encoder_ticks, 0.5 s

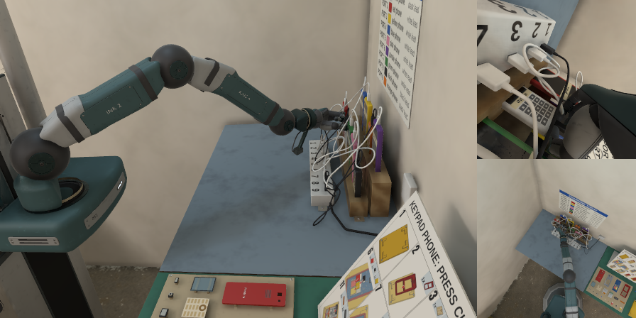R joints -35 63 70 -33 -82, 756 451 128, 97 -4 -23, 5 100 1, 3, tips 18 34 107, 18 61 108, 6 44 72. Torso joints 623. Base. Camera 611 -655 606, -17 87 -46, 99 13 -11
1649,2766,2849,1668,1120,3,18,34,107,18,61,108,6,44,72,623,0,0,2048

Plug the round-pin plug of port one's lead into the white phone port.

1649,2749,2856,1677,1118,10,18,29,107,18,64,107,6,44,74,624,0,0,2048
